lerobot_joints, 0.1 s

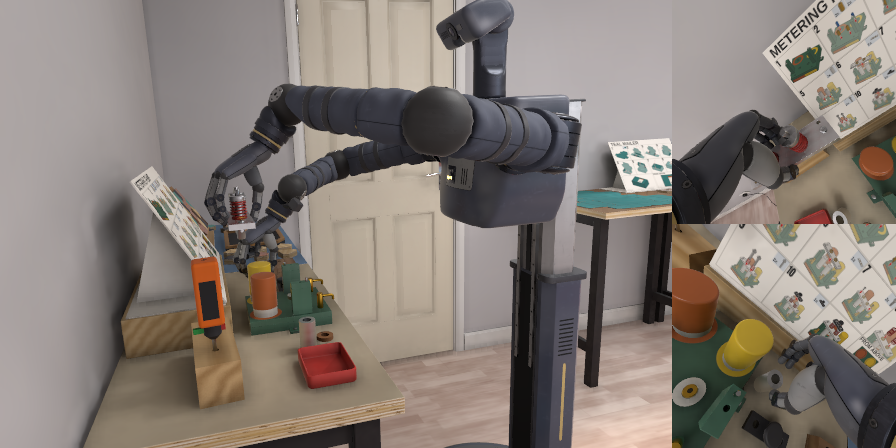R joints 73 47 -85 105 45 -65 61, 581 -175 82, 0 0 -100, 99 10 0, 42, tips 15 18 124, 24 76 125, 6 76 125, -10 40 66, -22 39 60. L joints 99 32 -87 93 66 -80 63, 625 106 273, 0 0 -100, -100 -1 0, 38, tips 15 -20 124, 21 -73 126, 4 -74 125, -12 -74 122, -28 -70 109. Torso joints 736. Base. Camera 644 990 426, -22 -95 -20, -97 23 -5
{"right_j1.pos": 72.8, "right_j2.pos": 46.9, "right_j3.pos": -85.3, "right_j4.pos": 105.1, "right_j5.pos": 45.0, "right_j6.pos": -64.6, "right_j7.pos": 61.0, "right_grip.pos": 44, "right_thumb_x.pos": 15.2, "right_thumb_y.pos": 18.4, "right_thumb_z.pos": 124.0, "right_index_x.pos": 23.6, "right_index_y.pos": 75.6, "right_index_z.pos": 125.2, "right_middle_x.pos": 6.0, "right_middle_y.pos": 75.8, "right_middle_z.pos": 125.0, "right_ring_x.pos": -9.7, "right_ring_y.pos": 39.9, "right_ring_z.pos": 66.0, "right_little_x.pos": -21.6, "right_little_y.pos": 38.8, "right_little_z.pos": 60.0, "left_j1.pos": 99.4, "left_j2.pos": 31.8, "left_j3.pos": -87.1, "left_j4.pos": 92.9, "left_j5.pos": 65.5, "left_j6.pos": -79.9, "left_j7.pos": 63.4, "left_grip.pos": 40, "left_thumb_x.pos": 15.3, "left_thumb_y.pos": -20.4, "left_thumb_z.pos": 124.5, "left_index_x.pos": 20.7, "left_index_y.pos": -73.5, "left_index_z.pos": 125.6, "left_middle_x.pos": 4.0, "left_middle_y.pos": -73.7, "left_middle_z.pos": 125.4, "left_ring_x.pos": -11.9, "left_ring_y.pos": -73.7, "left_ring_z.pos": 121.5, "left_little_x.pos": -27.9, "left_little_y.pos": -69.8, "left_little_z.pos": 109.1, "t1.pos": 736.4, "forward.pos": 0.0, "left.pos": 0.0, "turn_left.pos": 0.0}

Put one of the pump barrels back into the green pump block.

{"right_j1.pos": 70.9, "right_j2.pos": 46.5, "right_j3.pos": -85.8, "right_j4.pos": 104.0, "right_j5.pos": 43.0, "right_j6.pos": -63.1, "right_j7.pos": 61.6, "right_grip.pos": 39, "right_thumb_x.pos": 15.2, "right_thumb_y.pos": 21.9, "right_thumb_z.pos": 124.0, "right_index_x.pos": 23.6, "right_index_y.pos": 73.1, "right_index_z.pos": 125.2, "right_middle_x.pos": 6.0, "right_middle_y.pos": 73.3, "right_middle_z.pos": 125.0, "right_ring_x.pos": -9.8, "right_ring_y.pos": 39.8, "right_ring_z.pos": 66.0, "right_little_x.pos": -21.4, "right_little_y.pos": 38.8, "right_little_z.pos": 60.1, "left_j1.pos": 99.5, "left_j2.pos": 31.8, "left_j3.pos": -87.0, "left_j4.pos": 93.0, "left_j5.pos": 65.7, "left_j6.pos": -80.1, "left_j7.pos": 63.4, "left_grip.pos": 24, "left_thumb_x.pos": 15.5, "left_thumb_y.pos": -50.5, "left_thumb_z.pos": 115.5, "left_index_x.pos": 20.2, "left_index_y.pos": -55.7, "left_index_z.pos": 121.5, "left_middle_x.pos": 4.4, "left_middle_y.pos": -64.1, "left_middle_z.pos": 122.6, "left_ring_x.pos": -11.5, "left_ring_y.pos": -69.2, "left_ring_z.pos": 120.5, "left_little_x.pos": -27.8, "left_little_y.pos": -69.7, "left_little_z.pos": 109.1, "t1.pos": 736.5, "forward.pos": 0.0, "left.pos": 0.0, "turn_left.pos": 0.0}
